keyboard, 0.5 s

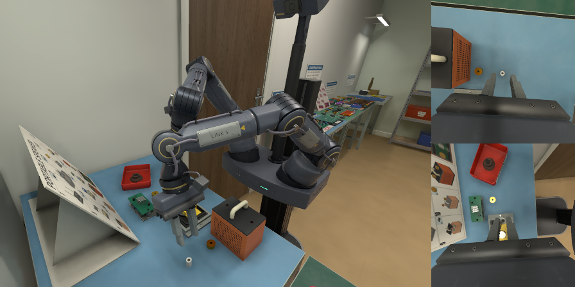R -118 327 596, -23 95 23, 71 -1 71, 14. L -46 399 356, 23 95 -23, -71 0 -71, 31. Base. Camera 499, 2 40 92, 100 -6 0

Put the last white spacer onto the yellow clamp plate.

R> d13 f17 s29 x3 L> f46
